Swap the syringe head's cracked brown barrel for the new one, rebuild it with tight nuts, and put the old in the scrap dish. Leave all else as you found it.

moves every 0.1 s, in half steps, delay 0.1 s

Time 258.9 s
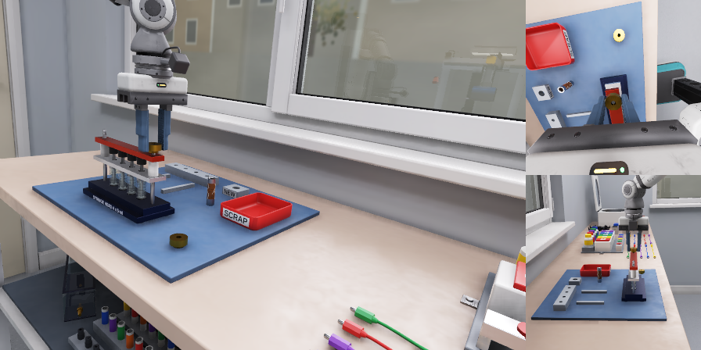C515 R454534406500600500426500433028e372433387

R500500500502620501500
R500500500502618501500
R500500500502618501500
R500500500502620501500
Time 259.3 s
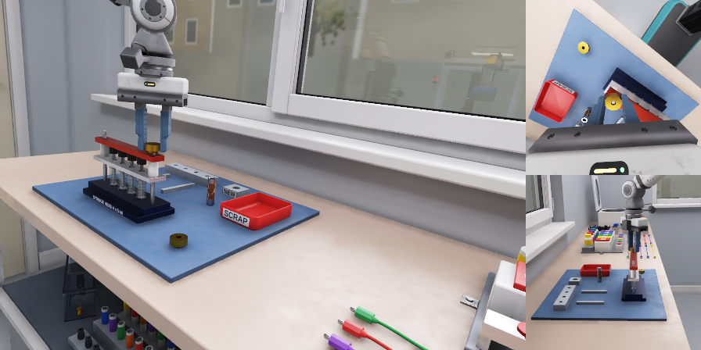C515 R454534406500600500400500508028e372433387

R500500500502620501500
R500500500504620502500
R500500500504618502500
R500500500502618501500
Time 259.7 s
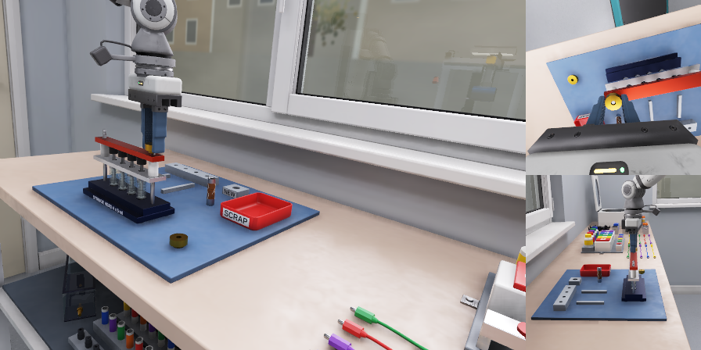C515 R454534406500600500439500579028e372434387

R500500500502618501500
R500500500502620501500
R500500500502620501500
R500500500502620501500
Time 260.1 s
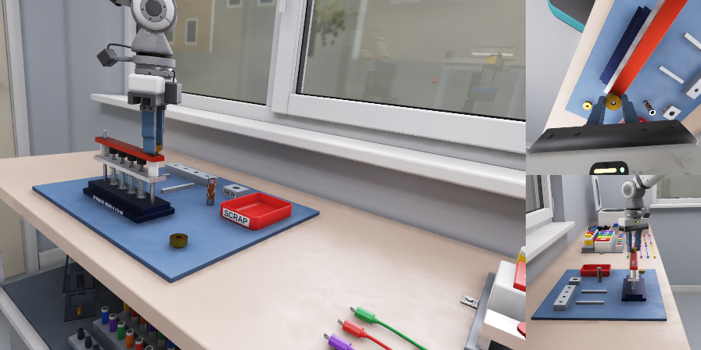C515 R454534406500600499515501599028e372434387

R500500500502620501500
R500500500503620499500
R500500500503618499500
R500500500503618499500
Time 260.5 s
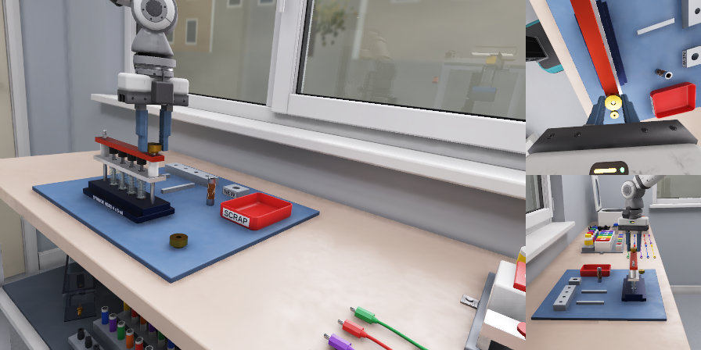C515 R454534406500600499583501556028e373434387

R500500500503620499500
R500500500503620499500
R500500500503620499500
R500500500502618501500
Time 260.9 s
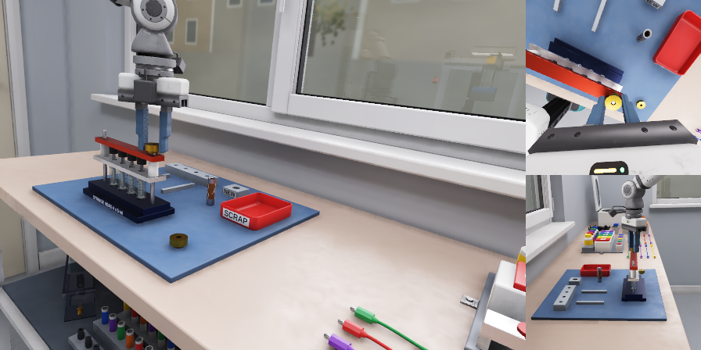C515 R454534406500600500597500478028e373434387

R500500500502618501500
R500500500502612501500
R500500500502574501500
R500500500502532501500
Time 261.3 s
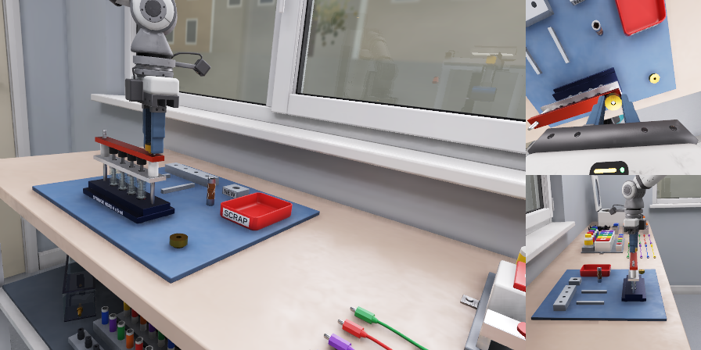C515 R454534406500600500554500416028e372434387

hold
hold
R500500500500500500510
R500500500500500500508
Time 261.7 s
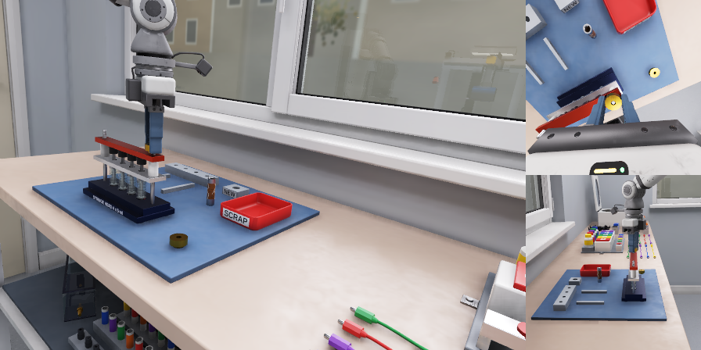C515 R454534406500600500548500412028e372434387

hold
hold
R500500500500492500500
R500500500500454500500
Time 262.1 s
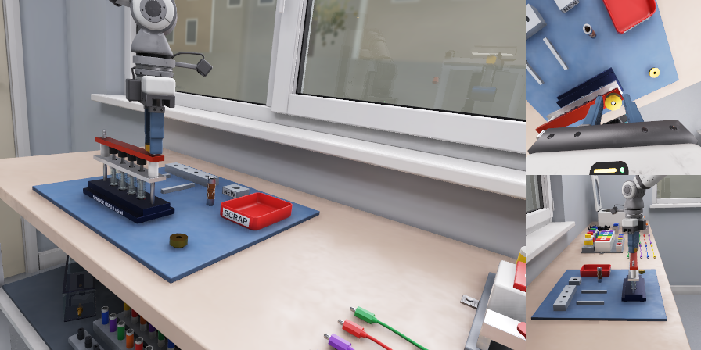C515 R454535406500600500548500412036e372434387

R499500502500412500500
R500500500500388500500
R500500500500382500500
R500498500498380499500
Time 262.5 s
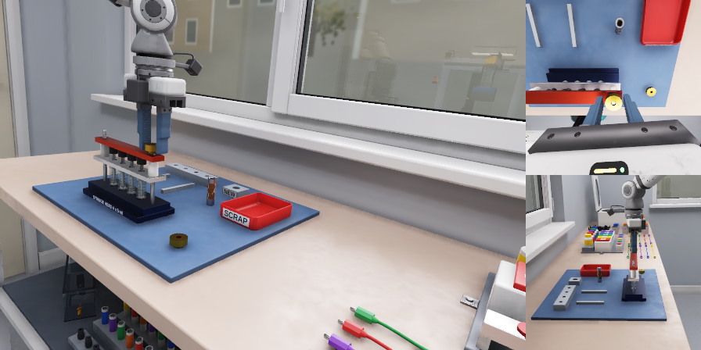C515 R454535406500600500589500454036e372434387

R500498500498380499500
R500498500500382500500
R500500500500382500500
R500500500500380500500
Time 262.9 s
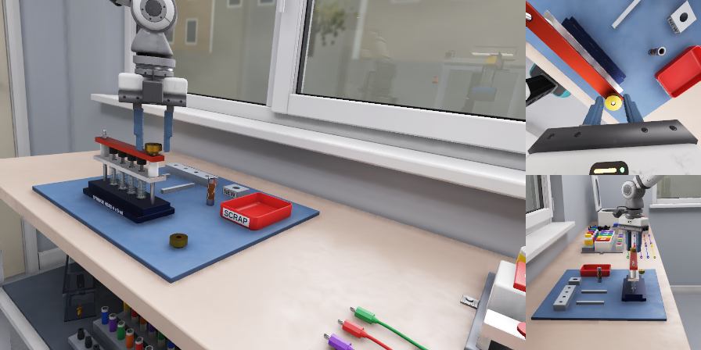C515 R454534406500600500594500534036e372434387

R498500499498380499500
R500500500498382499500
R500500500500382500500
R500498500500380500500
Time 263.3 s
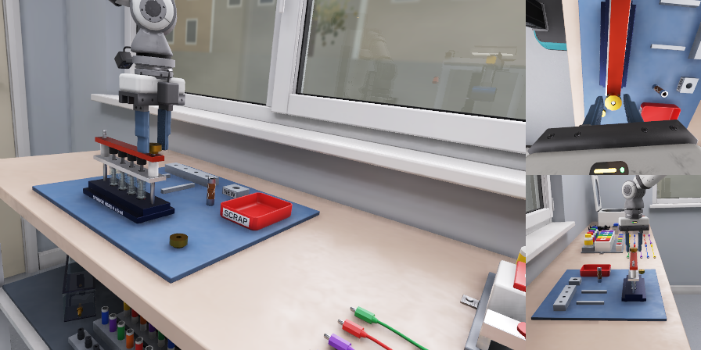C515 R454534406500600500540500592036e372433387

R501498498500380500500
R500500500498382499500
R500500500498382499500
R500500500498380499500
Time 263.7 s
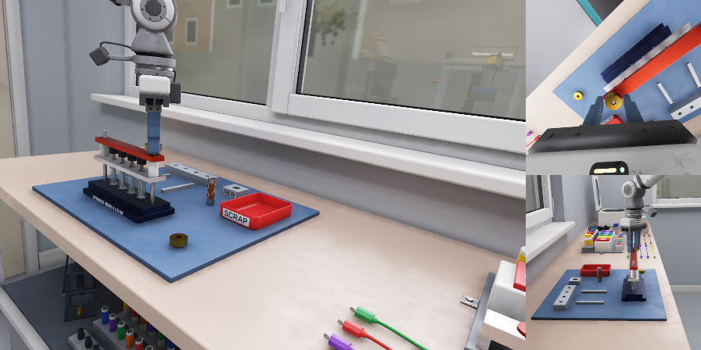C515 R454534406500600500460500592036e372434387

R500498500500380500500
R500500500500382500500
R500500500498382499500
R498500499498382499500
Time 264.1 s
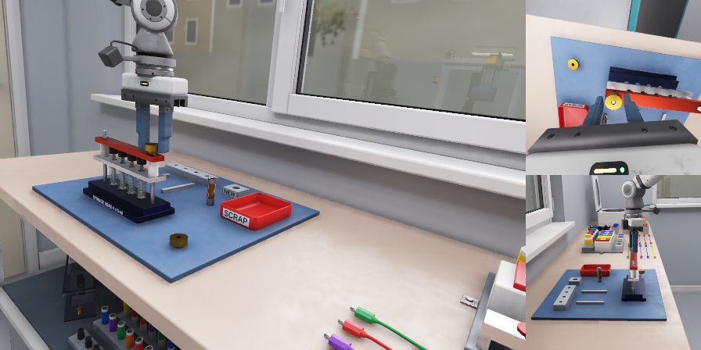C515 R454534406500600500406500533036e373434387

R498498499498380499500
R500498500500380500500
R500500500500380500500
R500500500500382500500
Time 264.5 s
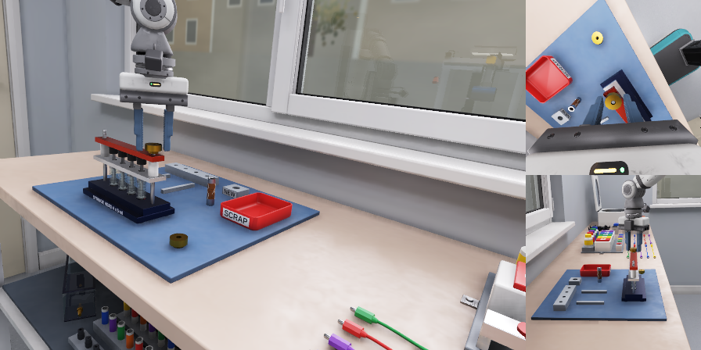C515 R454534406500600500412500453036e372433387

R500500500498382499500
R500498500498382499500
R500500500500388500500
R500500500500426500500
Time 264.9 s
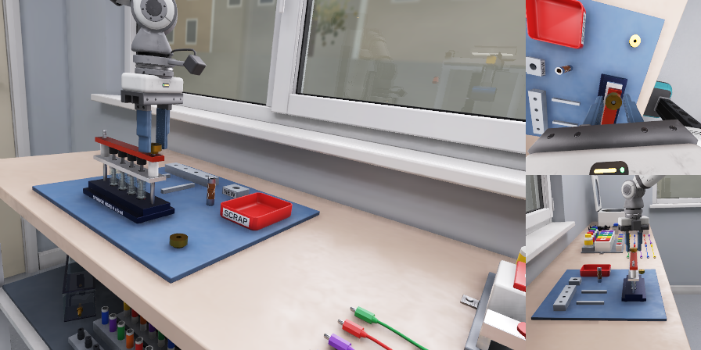C515 R453534406500600499473499404036e372434387

R500500500500468500500
hold
R500500500500500500464
hold
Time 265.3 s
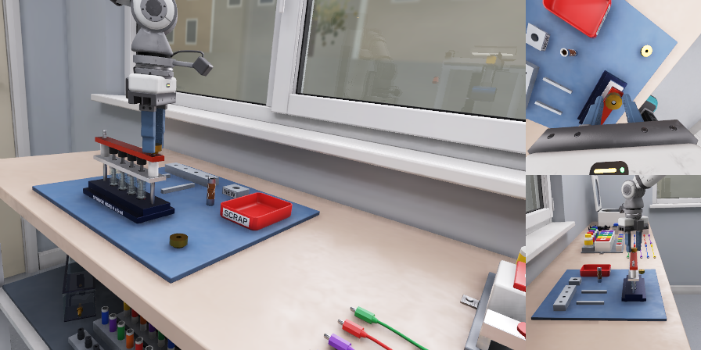C515 R453534406500600500496500400036e372434387

hold
hold
R500498500500508500500
R500498500502546501500
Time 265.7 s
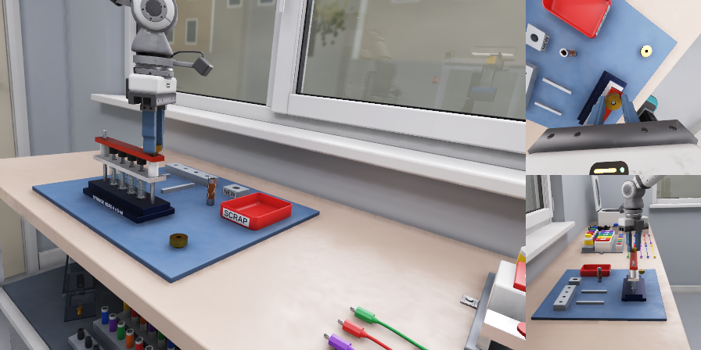C515 R454534406500600500496500400028e372434387

R500498500503588499500
R500498500500614500500
R500498500500618500500
R500498500503620499500
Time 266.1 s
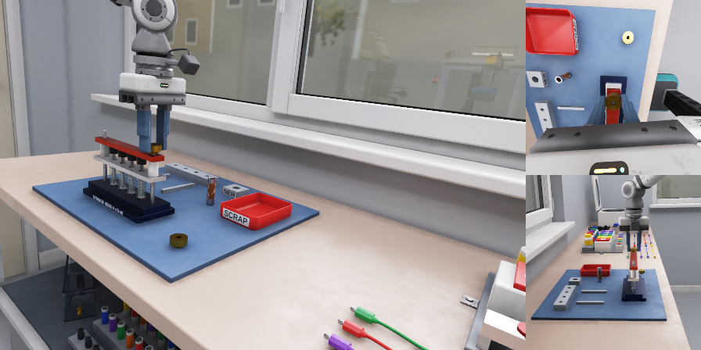C515 R454534406500600499440499420028e372434387

R500498500502620501500
R500498500502620501500
R500498500500618500500
R500498500500618500500
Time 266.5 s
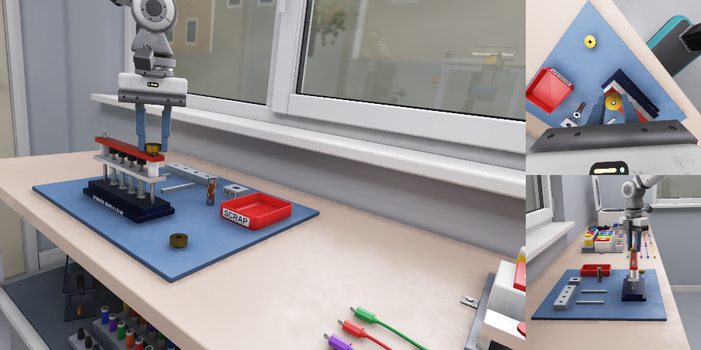C515 R454534406500600500401500489028e372434387

R500498500503620499500
R500498500503620499500
R500498500502620501500
R500498500502618501500
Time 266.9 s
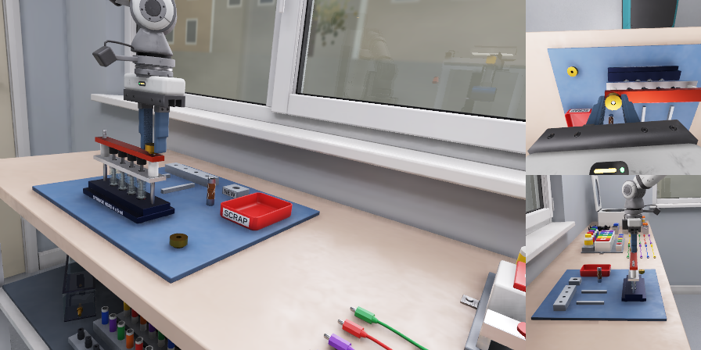C515 R453534406500600500424500565028e372433387

R500498500502618501500
R500498500502620501500
R500498500502620501500
R500498500502620501500
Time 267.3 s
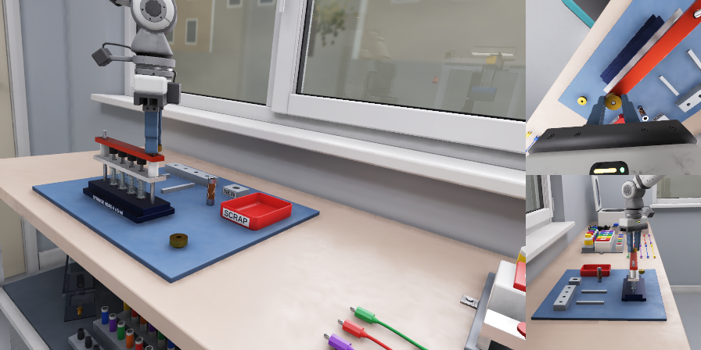C515 R453534406500600499496501600028e372434387

R500498500503618499500
R500498500503620499500
R500498500503620499500
R500498500503620499500
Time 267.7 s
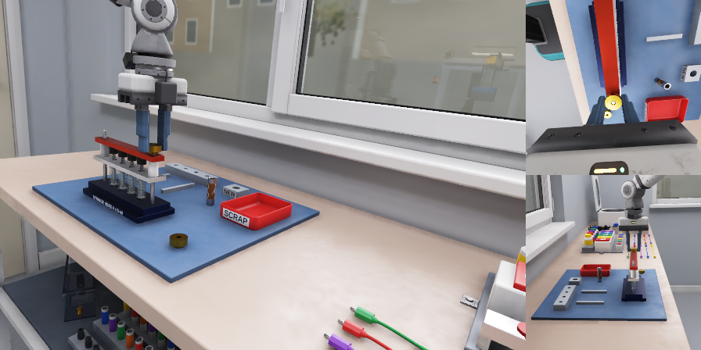C515 R453534406500600499570501571028e372434387

R500498500503618499500
R500498500503618499500
R500498500503620499500
R500498500501620498500
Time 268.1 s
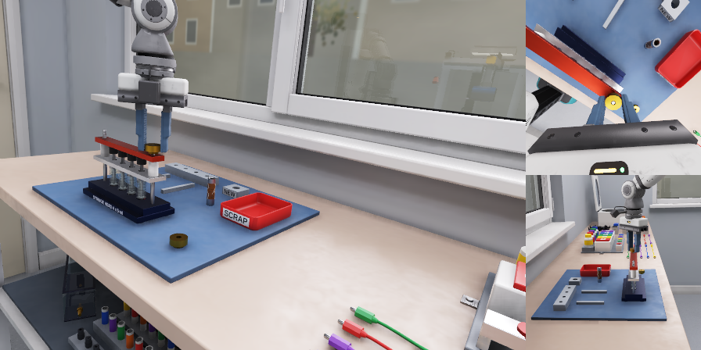C515 R454534406500600500600500498028e373434387

R500498500500620500500
R500498500500618500500
R500498500501612498500
R500498500501574498500
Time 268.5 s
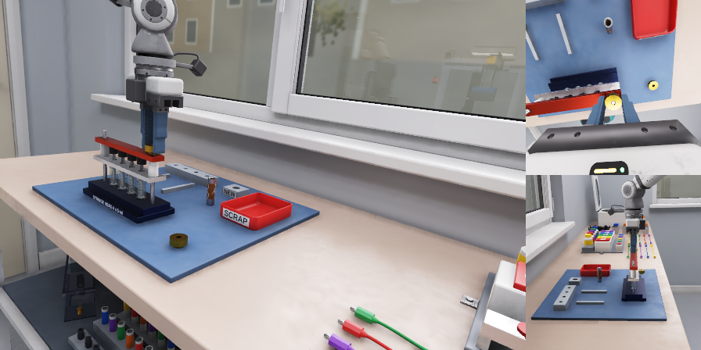C515 R454535406500600500567500425028e373434387

hold
hold
R500498500500500500500
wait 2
R500498500500500500510
R500498500500500500508
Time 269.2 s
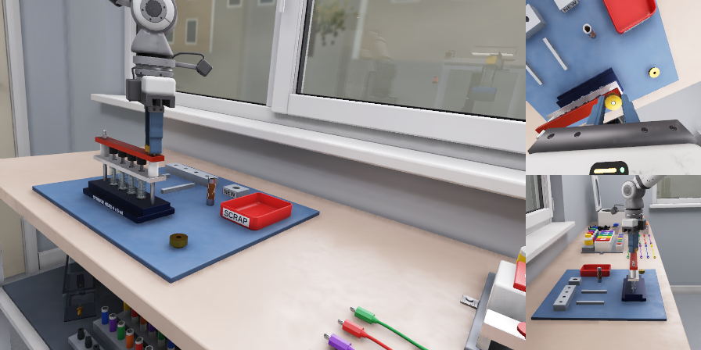C515 R454535406500600500548500412028e372434387

hold
hold
R500500500500476500500
R500500500500432500500
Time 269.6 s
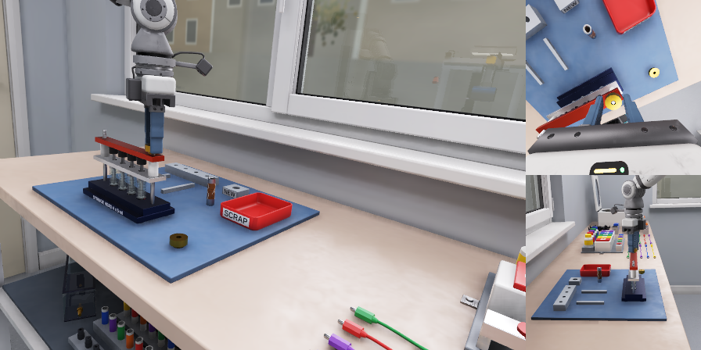C515 R454534406500600500549500413036e372434387

R500500500500396500500
R500500500500384500500
R498500499500382500500
R498500499500380500500
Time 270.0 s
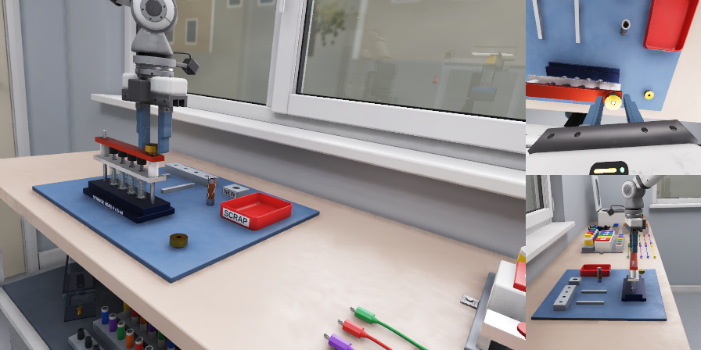C515 R454534406500600500593500463036e372434387

R500500500498380499500
R500500500498380499500
R500500500498382499500
R500500500500382500500
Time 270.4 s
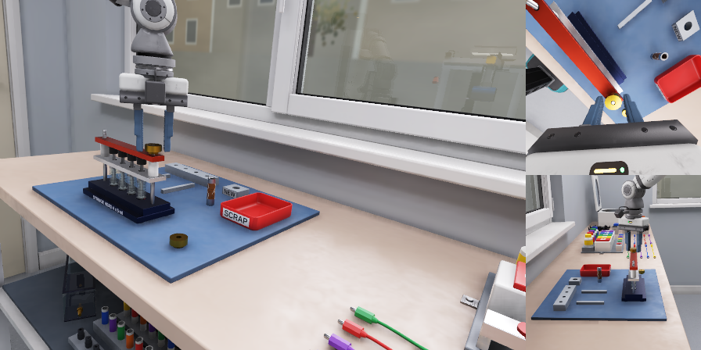C515 R454534406500600500590500543036e372434387

R500500500500382500500
R500500500500380500500
R500500500498380499500
R500498500498380499500
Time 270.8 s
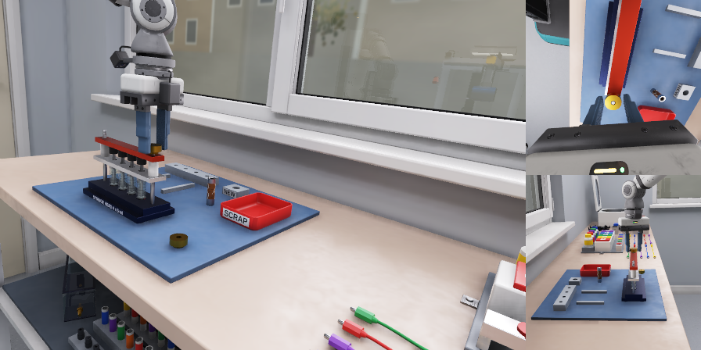C515 R454534406500600500530500595036e372434387

R500500500498382499500
R500500500500382500500
R500500500500382500500
R500498500498380499500
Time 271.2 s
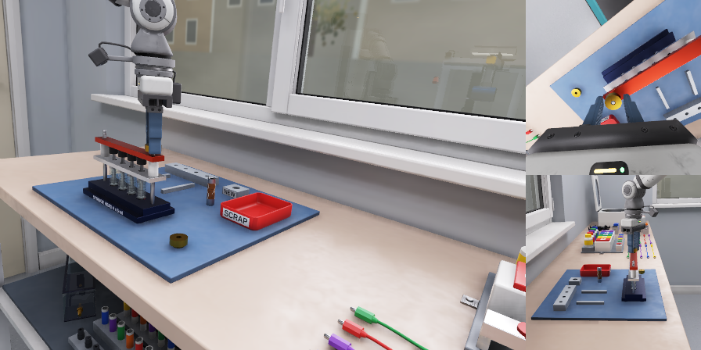C515 R454534406500600500451500587036e372434387

R500498500498380499500
R500500500498380499500
R500500500500382500500
R498500499500382500500
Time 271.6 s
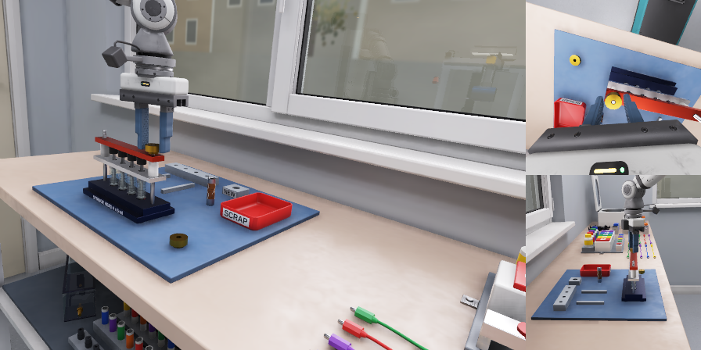C515 R454534406500600500403500523036e372434387

R498500499498382499500
R500500500498380499500
R500500500498380499500
R500500500500380500500
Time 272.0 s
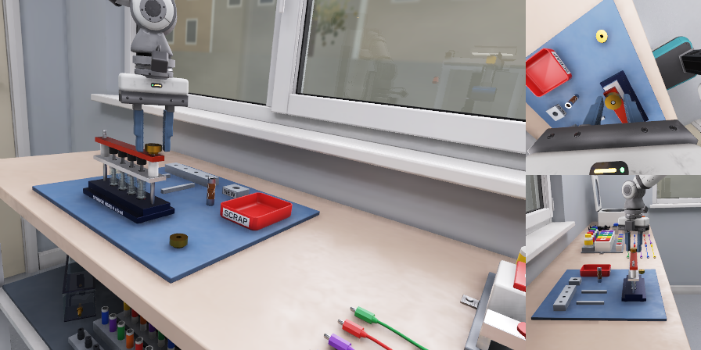C515 R454534406500600500417500445036e372434387

R500500500500382500500
R500498500500382500500
R500500500498406499500
R500500500500448500500
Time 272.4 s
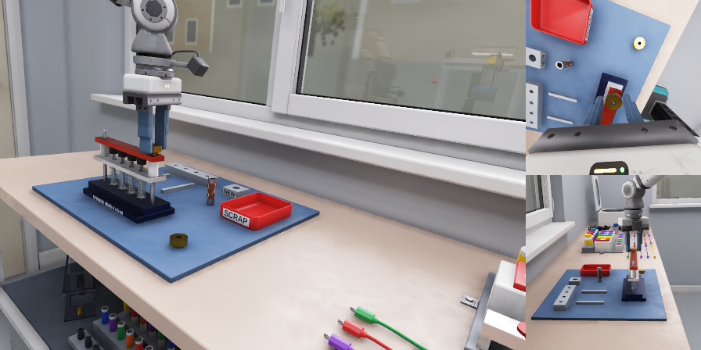C515 R454534406500600500483500402036e373434387

R500500500
hold
R500498500500500500464
hold
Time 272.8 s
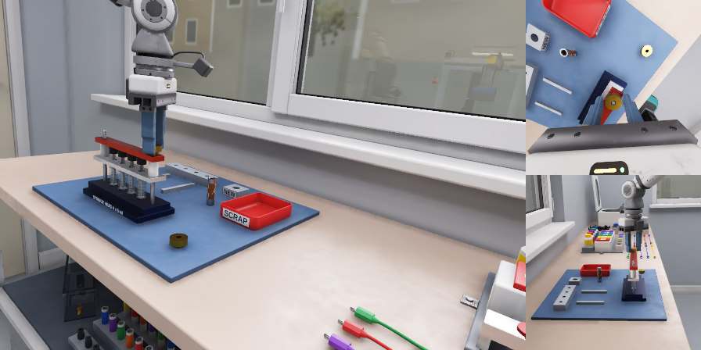C515 R454534406500600500496500400036e373434387

R500500500
hold
hold
hold
R500500500500526500500
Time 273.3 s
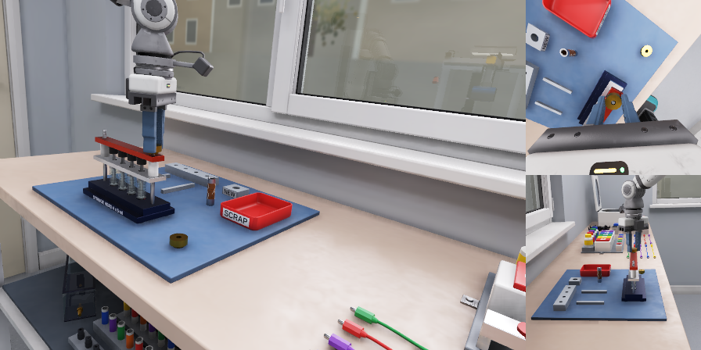C515 R454534406500600500496500400028e373434387

R500500500500570500500
R500500500500604500500
R500500500500616500500
R500500500500618500500
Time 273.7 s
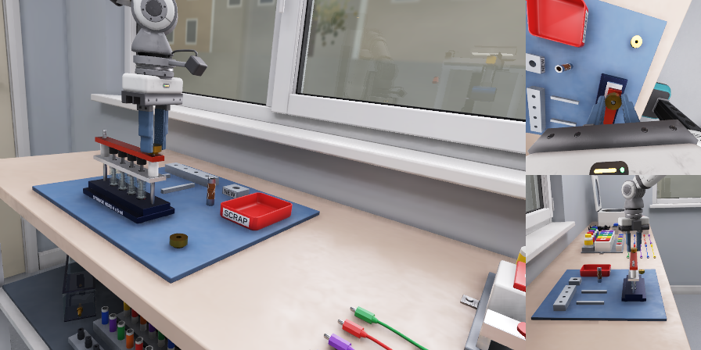C515 R454534406500600500458500409028e373434387

R500500500500620500500
R500500500503620499500
R500500500503618499500
R500500500502618501500
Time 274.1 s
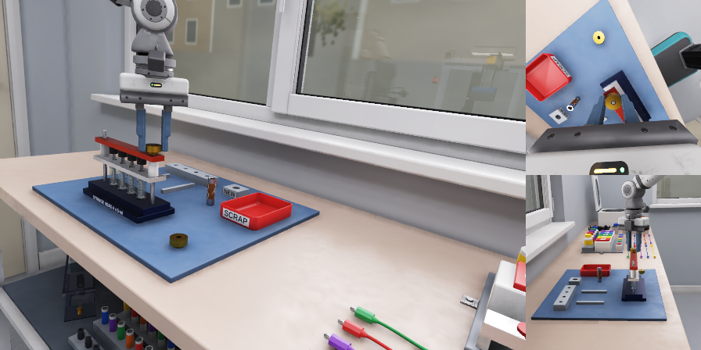C515 R454534406500600500405500469028e372434387

R500500500500620500500
R500500500500620500500
R500500500502620501500
R500500500502618501500
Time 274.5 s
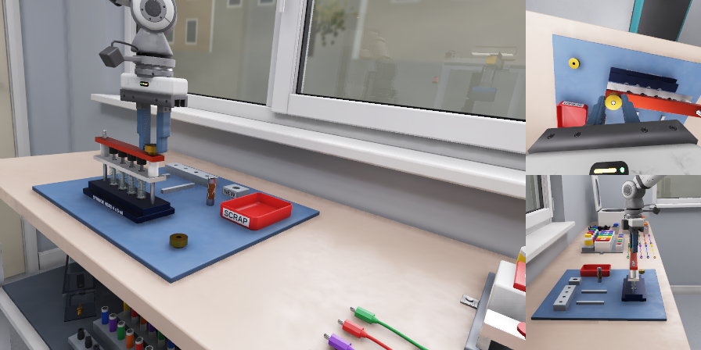C515 R453534406500600500412500548028e372434387

R500500500502620501500
R500500500502620501500
R500500500502620501500
R500500500503618499500
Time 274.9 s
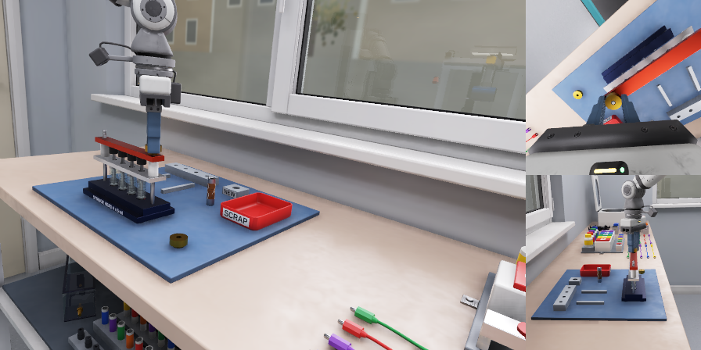C515 R453534406500600499476501597028e372434387

R500500500503618499500
R500500500503620499500
R500500500503620499500
R500500500503620499500
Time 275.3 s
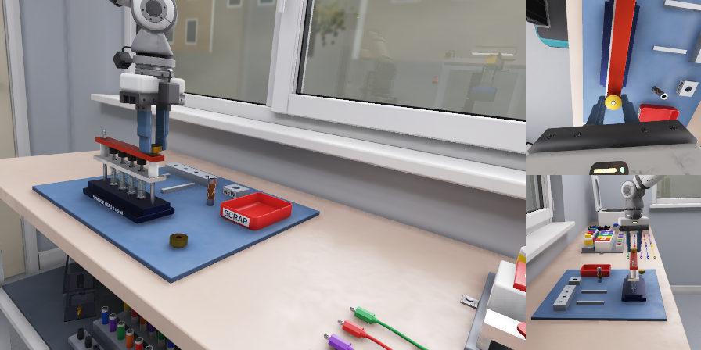C515 R453534406500600499554501584028e372434387

R500500500503618499500
R500500500503618499500
R500500500503620499500
R500500500503620499500
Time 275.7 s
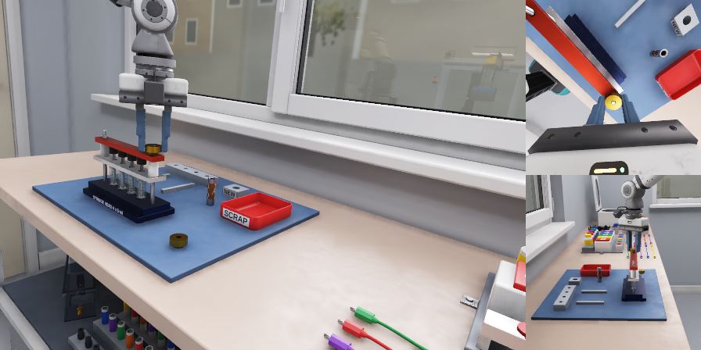C515 R453535406500600499598501518028e373434387

R500500500501620498500
R500500500500618500500
R500500500500618500500
R500500500500594500500
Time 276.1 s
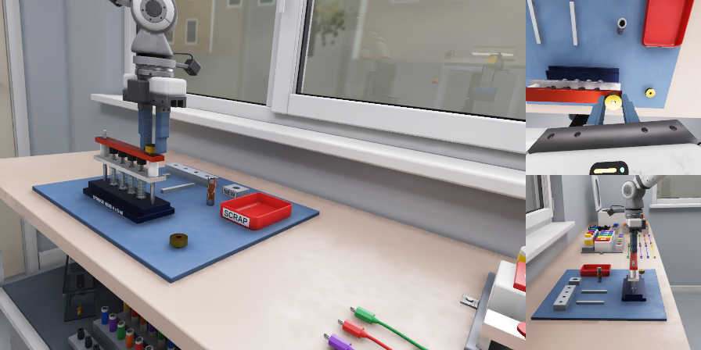C515 R454535406500600500580500440028e373434387

R500500500500552500500
hold
hold
hold
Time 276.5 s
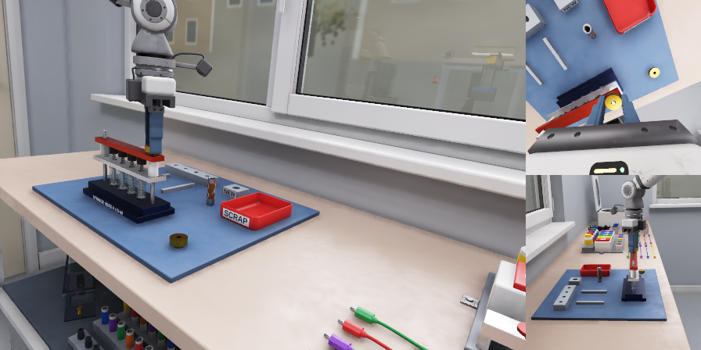C515 R454535406500600500548500412028e373434387

R500500500500500500510
R500500500500500500508
hold
hold
R500500500500476500500
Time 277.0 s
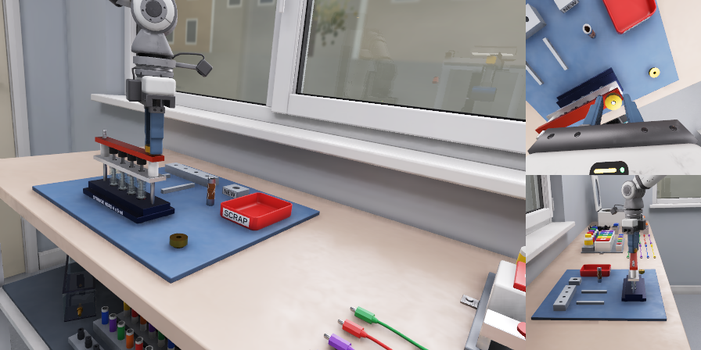C515 R454535406500600500548500412036e373434387

R500500500500432500500
R500500500500396500500
R500500500500382500500
R500500500500382500500
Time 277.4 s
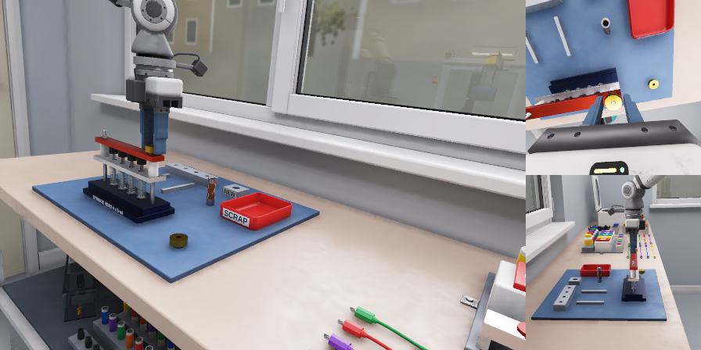C515 R454535406500600500578500437036e373434387

R500500500500382500500
R500500500500382500500
R498500499498380499500
R500498500498380499500
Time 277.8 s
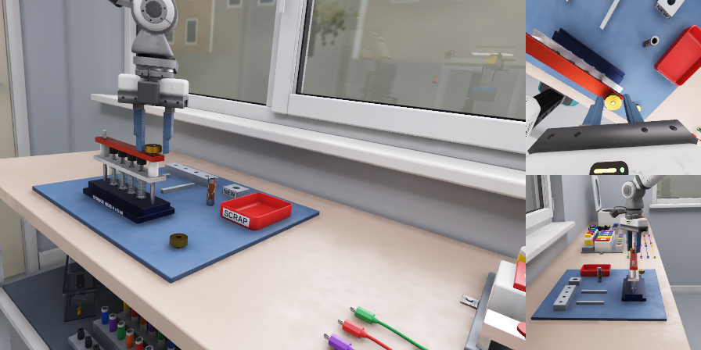C515 R454535406500600500599500513036e373434387

R500498500500380500500
R500500500500382500500
R500500500500382500500
R500500500498380499500
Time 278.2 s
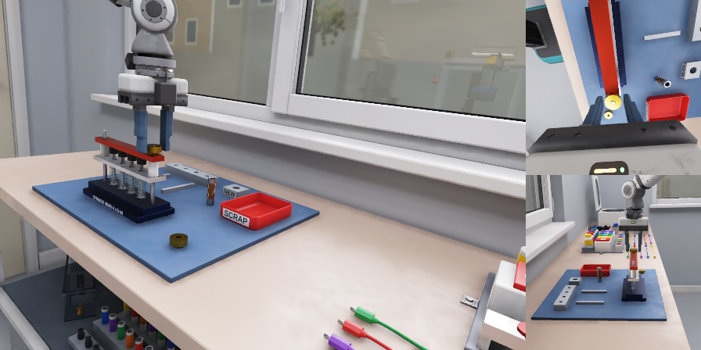C515 R454535406500600500558500582036e373434387

R500500500498380499500
R500500500500380500500
R500498500500382500500
R500500500500382500500
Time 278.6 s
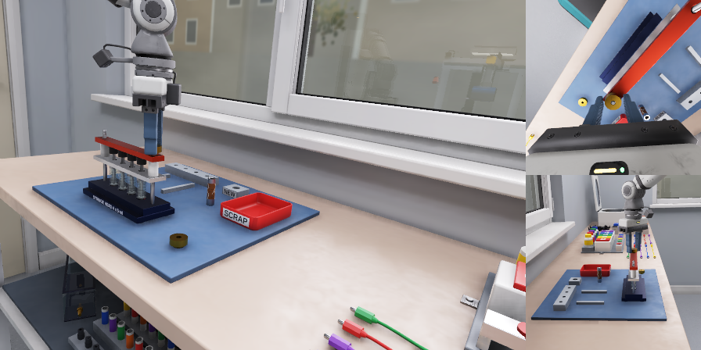C515 R454535406500600500479500598036e373434387

R498500499498382499500
R500500500498380499500
R500498500498380499500
R500500500500380500500
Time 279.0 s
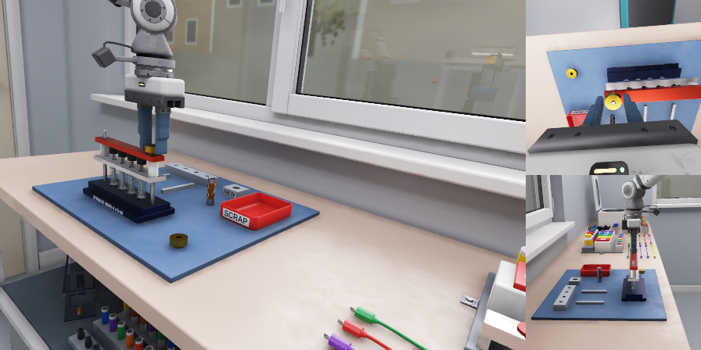C515 R453535406500600500414500552036e372434387

R500500500500382500500
R500500500500382500500
R500500500498382499500
R500500500498380499500
